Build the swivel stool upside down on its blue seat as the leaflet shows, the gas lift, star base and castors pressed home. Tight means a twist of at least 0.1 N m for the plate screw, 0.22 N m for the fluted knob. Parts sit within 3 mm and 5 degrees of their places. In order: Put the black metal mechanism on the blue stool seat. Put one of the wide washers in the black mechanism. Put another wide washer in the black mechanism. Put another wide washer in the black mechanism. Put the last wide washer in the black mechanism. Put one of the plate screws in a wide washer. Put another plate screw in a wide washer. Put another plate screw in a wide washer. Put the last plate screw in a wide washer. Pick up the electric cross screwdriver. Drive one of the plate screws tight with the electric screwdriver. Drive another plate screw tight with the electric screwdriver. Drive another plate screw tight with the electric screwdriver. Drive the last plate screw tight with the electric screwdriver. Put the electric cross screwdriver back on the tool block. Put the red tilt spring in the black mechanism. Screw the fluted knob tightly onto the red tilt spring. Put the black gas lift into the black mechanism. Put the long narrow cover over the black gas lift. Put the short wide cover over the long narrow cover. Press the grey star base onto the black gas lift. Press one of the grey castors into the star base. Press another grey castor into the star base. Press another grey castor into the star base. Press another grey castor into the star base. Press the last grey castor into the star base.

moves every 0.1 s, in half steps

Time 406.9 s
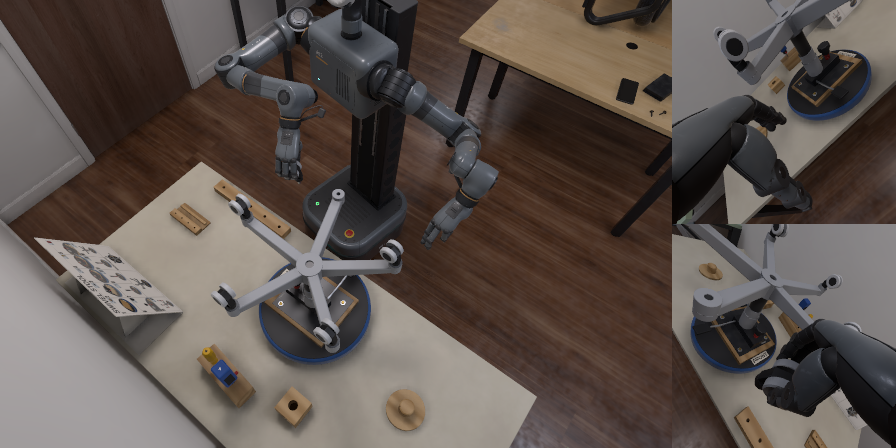C558 R464783483502600501478502403037t516519624i526572625m506573625r485572621e411760568 L574800436501600501575499566096t517511622i529397624m506395625r487459567e604792527

R576442459499526503500e567432424
R578442458500526500500e569402435 Le501500502
R578442458500528500500e577380449
R577442456500528500500e592380458
R572456460500526500500e597400469
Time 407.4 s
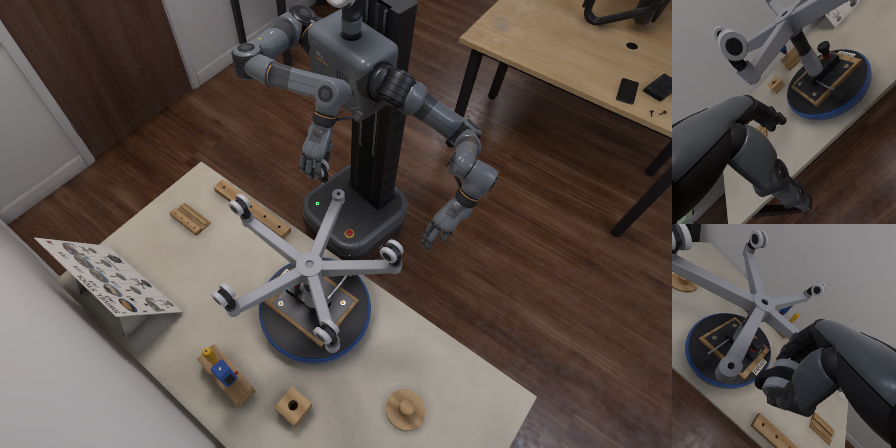C558 R487766469501600502450502413037t516519624i526572625m506573625r485572621e432734551 L574800436501600501575499566096t517511622i529397624m506395625r487459567e605792527

R562480466498524501500
R541504478498518501500
R518522491498510501500e527492494
R501524497e506490501
hold
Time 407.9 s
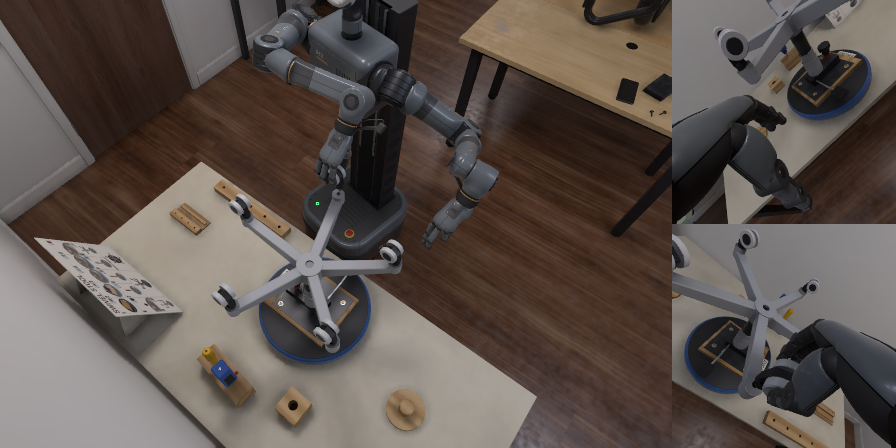C558 R497767464500600501438501421037t516519624i526572625m506573625r485572621e447726547 L574800436501600501575499566096t517511622i529397624m506395625r487459567e604792527

hold
R501498502
hold
R499500498502500499500
R496504498502498499500
